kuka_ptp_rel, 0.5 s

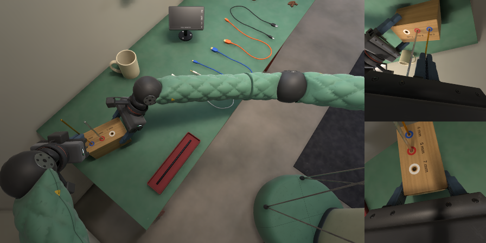R joints 66 -10 -54 53 -121 63 -20, 968 365 54, 26 62 -74, 92 -39 0, 75. L joints 94 56 -93 74 -66 59 142, 982 466 176, 40 -47 -79, 76 65 1, 3. Torso joints 594. Camera 633 446 737, 24 -33 -91, -80 -60 1

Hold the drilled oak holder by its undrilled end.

R: PTP_REL {A1 0.06, A2 -0.07, A3 0.02, A4 -0.17, A5 0.17, A6 0.09, A7 -0.17}
R: GRIP(66.0)
L: PTP_REL {A1 -0.90, A2 -0.02, A3 -0.03, A4 -0.05, A5 -0.04, A6 -0.82, A7 -0.41}
L: GRIP(0.0)
